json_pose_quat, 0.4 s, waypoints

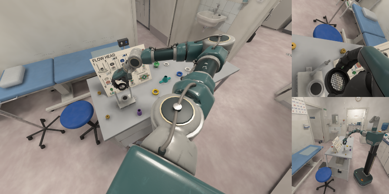R 397 -371 1044, 0 1 -100, 94 34 0, 49, tips 15 14 125, 24 78 126, 6 78 126, -10 42 56, -22 42 51. Base. Head -64 55. Camera 82 -71 1510, 25 -51 -82, -90 -44 0
{"arm": {"position": [0.397, -0.371, 1.044], "rotation": [0.000, -0.573, -0.820, -0.003], "gripper": 0.049, "thumb": [0.015, 0.014, 0.125], "index": [0.024, 0.078, 0.126], "middle": [0.006, 0.078, 0.126], "ring": [-0.010, 0.042, 0.056], "little": [-0.022, 0.042, 0.051]}, "base": [0.000, 0.000, 0.000], "head": [-1.121, 0.959]}

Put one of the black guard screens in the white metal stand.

{"arm": {"position": [0.402, -0.369, 0.974], "gripper": 0.034, "thumb": [0.016, 0.025, 0.123], "index": [0.024, 0.074, 0.125], "middle": [0.007, 0.069, 0.124], "ring": [-0.011, 0.042, 0.056]}, "head": [-1.118, 0.960]}
